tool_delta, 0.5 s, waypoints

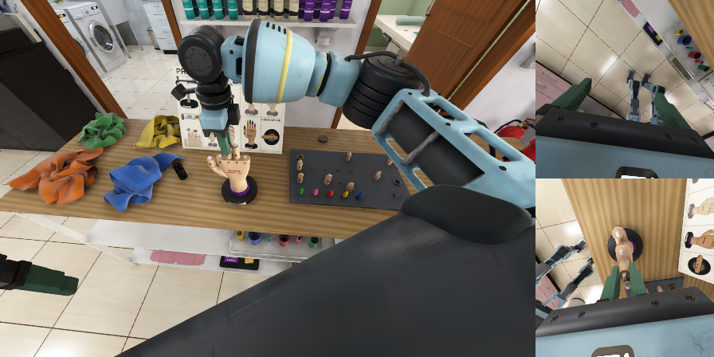R -109 314 361, 0 100 0, 5 0 100, 17. L -329 281 14, 0 100 0, 91 0 41, 110. Base. Head -24 51. Camera 1314, 0 78 63, 100 0 0

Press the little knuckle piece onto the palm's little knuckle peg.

R500500498500500500515 L500500500
